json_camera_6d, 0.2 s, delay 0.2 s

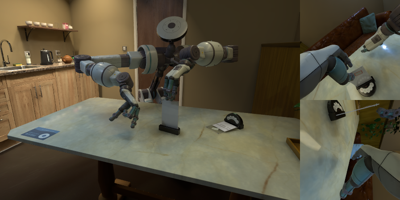R -137 107 926, -44 81 -38, 81 17 -56, 85, tips 21 -13 152, 22 129 153, 9 54 93. L 107 -18 949, -9 98 19, 57 -10 81, 24, tips 21 -36 153, 29 -81 154, 7 -80 154. Camera 447, 0 -96 -28
{"right": {"position": [-0.137, 0.107, 0.926], "rotation": [0.388, 0.558, 0.734, 0.809, 0.175, -0.561], "gripper": 0.085, "thumb": [0.021, -0.013, 0.152], "index": [0.022, 0.129, 0.153], "middle": [0.009, 0.054, 0.093]}, "left": {"position": [0.107, -0.018, 0.949], "rotation": [-0.816, -0.178, 0.550, 0.571, -0.105, 0.814], "gripper": 0.024, "thumb": [0.021, -0.036, 0.153], "index": [0.029, -0.081, 0.154], "middle": [0.007, -0.080, 0.154]}}

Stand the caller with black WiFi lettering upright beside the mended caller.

{"right": {"position": [-0.137, 0.106, 0.926], "rotation": [0.387, 0.564, 0.729, 0.810, 0.169, -0.561], "gripper": 0.084, "thumb": [0.021, -0.013, 0.152], "index": [0.022, 0.130, 0.153], "middle": [0.009, 0.054, 0.093]}, "left": {"position": [0.149, -0.052, 0.952], "rotation": [-0.877, -0.065, 0.476, 0.480, -0.173, 0.860], "gripper": 0.036, "thumb": [0.021, -0.030, 0.153], "index": [0.030, -0.087, 0.154], "middle": [0.006, -0.086, 0.154]}}
